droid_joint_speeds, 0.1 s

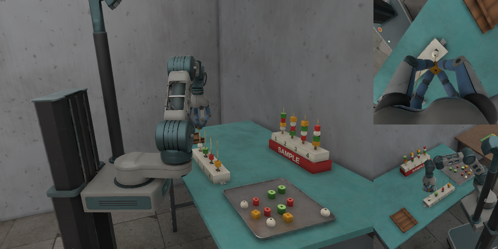R joints 6 -87 29 78 0 74 61, 288 421 187, 0 -1 -100, 93 35 0, 19, tips 0 -20 157, 19 0 156, 0 18 157, -18 0 156. Torso joints 572. Base. Camera 354 -828 574, -10 95 -29, 99 9 -6

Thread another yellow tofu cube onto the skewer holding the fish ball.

[0.16, -0.16, 0.26, 0.21, 0.00, -0.47, 0.00, 0.97, 0.000, 0.000, 0.000, 0.000, 0.000, 0.000, 0.000, 0.000, 0.000, 0.000, 0.000, 0.000, 0.004, 0.000, 0.000, 0.00]
